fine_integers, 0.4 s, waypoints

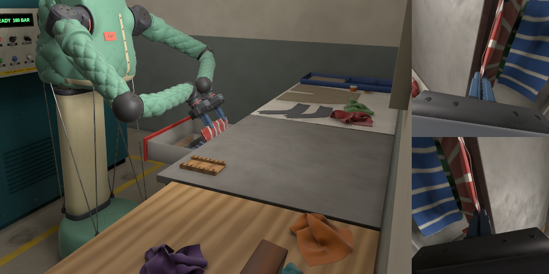R 602 151 825, 61 3 -79, 79 5 61, 3. L 594 298 826, 61 -3 -79, -79 -5 -61, 3. Base. Camera 1506 -1450 1393, -48 82 -32, 86 51 2
60217,15117,82548,17897,19035,6460,300,59398,29751,82613,-18973,18166,-6725,331,0,0,0

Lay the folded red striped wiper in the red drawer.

52850,14634,75046,17240,18283,7435,288,51963,29274,75229,-18111,17431,-7609,534,1,2,3
